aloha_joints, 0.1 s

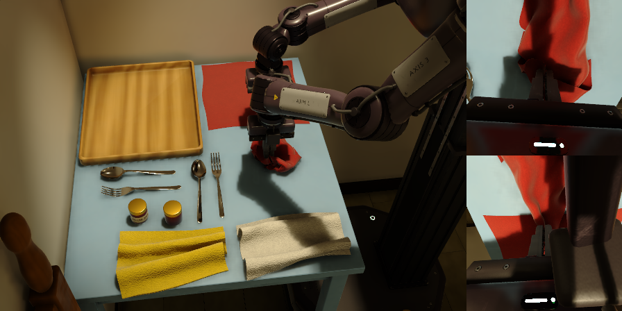R joints -18 8 -5 95 -24 -75 -60, 334 -202 62, 0 1 -100, 100 0 0, 2. L joints 30 -2 -73 52 -49 -53 23, 347 -71 24, 0 0 -100, -100 1 0, 3. Torso joints 943. Base. Camera 548 810 1039, -8 -65 -75, -99 12 0
[0.516, -0.035, -1.268, 0.912, -0.862, -0.921, 0.400, 0.03, -0.315, 0.132, -0.084, 1.666, -0.417, -1.316, -1.045, 0.02, 0.943, 0.000, 0.000, 0.000]

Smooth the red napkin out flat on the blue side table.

[0.505, -0.001, -1.240, 0.989, -0.918, -0.960, 0.441, 0.03, -0.315, 0.132, -0.084, 1.665, -0.417, -1.316, -1.045, 0.03, 0.943, 0.000, 0.000, 0.000]
